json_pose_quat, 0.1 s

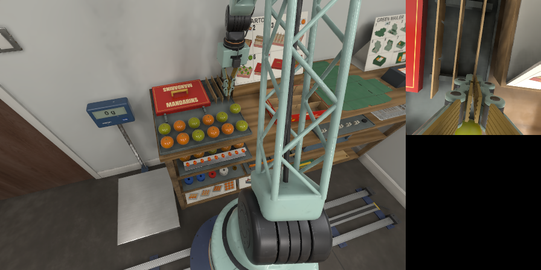R 618 -327 60, 0 0 -100, -27 -96 0, 2. Camera 44 171 640, 53 -32 -79, -52 -86 0
{"arm": {"position": [0.618, -0.327, 0.060], "rotation": [0.000, -0.991, 0.135, 0.000], "gripper": 0.002}}

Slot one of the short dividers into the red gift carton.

{"arm": {"position": [0.618, -0.327, 0.064], "gripper": 0.000}}
